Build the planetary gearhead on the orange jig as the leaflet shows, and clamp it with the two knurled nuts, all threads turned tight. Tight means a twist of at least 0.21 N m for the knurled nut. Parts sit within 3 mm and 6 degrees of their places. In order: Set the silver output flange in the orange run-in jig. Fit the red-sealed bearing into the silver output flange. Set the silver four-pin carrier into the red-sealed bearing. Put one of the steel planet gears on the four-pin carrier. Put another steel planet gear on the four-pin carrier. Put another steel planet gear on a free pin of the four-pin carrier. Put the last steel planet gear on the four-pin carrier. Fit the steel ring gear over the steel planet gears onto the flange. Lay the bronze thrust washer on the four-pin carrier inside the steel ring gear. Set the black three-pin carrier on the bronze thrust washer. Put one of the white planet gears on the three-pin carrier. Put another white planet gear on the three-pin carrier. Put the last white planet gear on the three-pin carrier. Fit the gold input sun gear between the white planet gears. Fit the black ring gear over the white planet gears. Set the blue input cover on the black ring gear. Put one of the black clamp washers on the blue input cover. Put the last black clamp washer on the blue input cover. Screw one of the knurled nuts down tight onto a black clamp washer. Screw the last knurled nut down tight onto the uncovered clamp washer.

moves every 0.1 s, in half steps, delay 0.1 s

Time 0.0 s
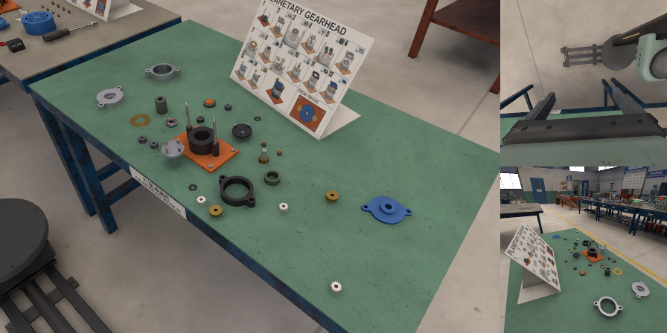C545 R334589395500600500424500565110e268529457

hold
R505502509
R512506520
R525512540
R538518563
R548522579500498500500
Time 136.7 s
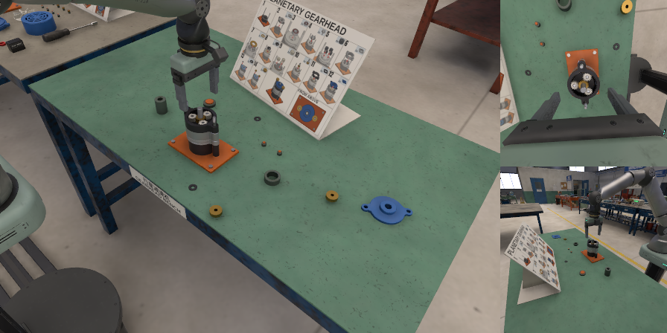C545 R474633438500600500434500425092e409546382

B500500497
B500500488
B500499475
B500499463
B500498452
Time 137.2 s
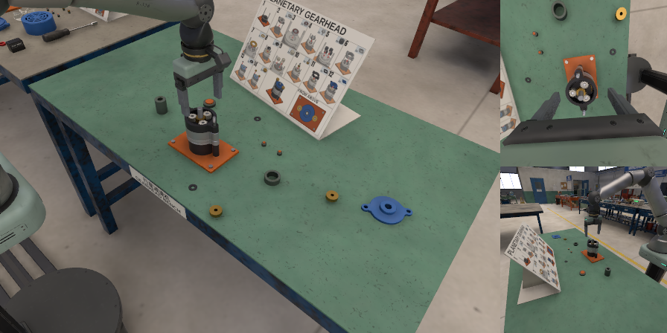C545 R479633429500600500429500430092e410546378

B500498442
B501497434
B501497429
B500497426
B500497426
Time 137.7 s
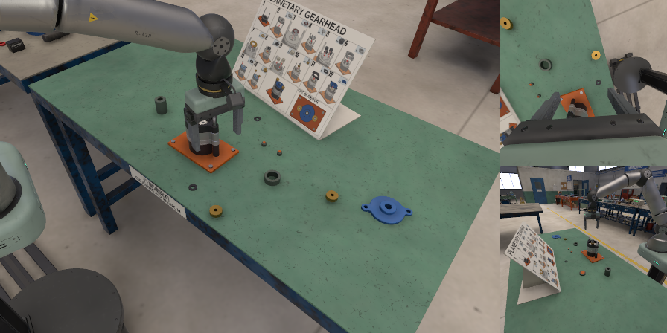C545 R489633393500600500413500450092e409546361

B501498428
B501498432
B501498439
B501498447
B500499457
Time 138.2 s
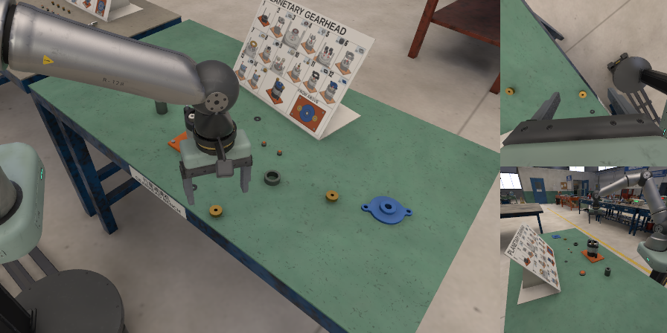C545 R490633357500600500404500473092e404546345

B501499469
B501500482
hold
hold
hold
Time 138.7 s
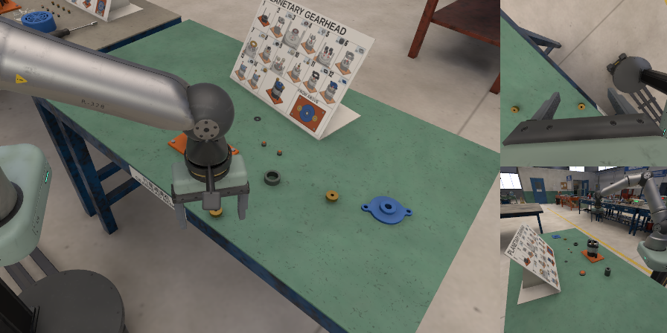C545 R488633348500600500402500479092e403546342

R500500500
hold
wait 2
R500506500e500506500
R500522500e500522500
R500538500e500536500
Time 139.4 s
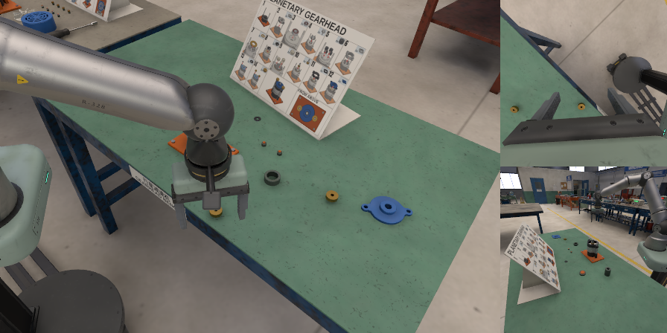C545 R488635348500600500402500479092e403548342

R500544500e500542500
R500542500e500542500
R500536500e498540501
R500520500e498526501
hold
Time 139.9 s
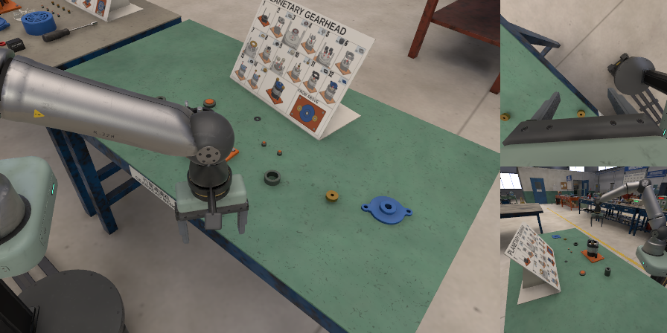C545 R488645348500600500402500479092e403558342

hold
hold
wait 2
E510500
E535500
E568500
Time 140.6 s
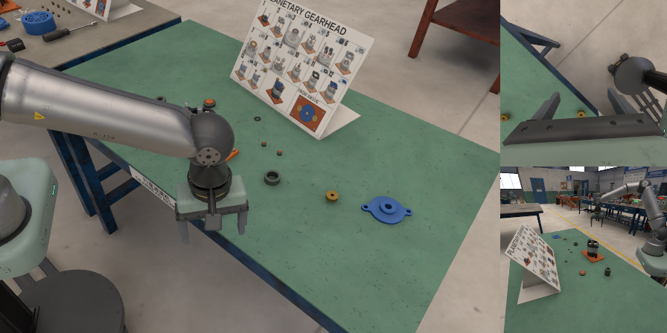C545 R488645348500600500402500479092e403558342

E596500
E611500
E606500
E583500
hold
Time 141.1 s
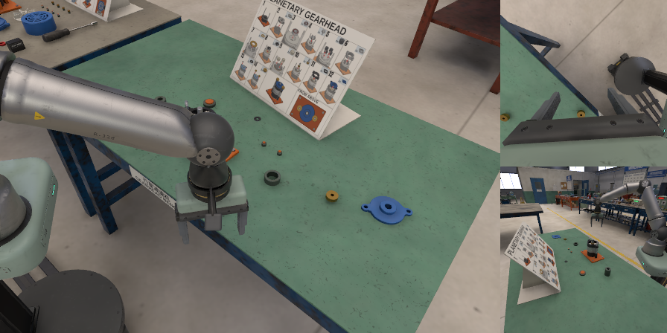C545 R488645348500600500402500479092e403558342

hold
hold
hold
hold
hold
hold
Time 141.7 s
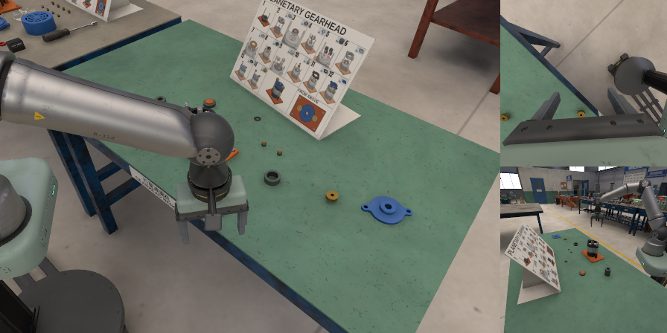C545 R488645348500600500402500479092e403558342

R511502506498498500500
R528502512496494499500
R553504522488484496500
R572506531481474493500
R587506537473466490500
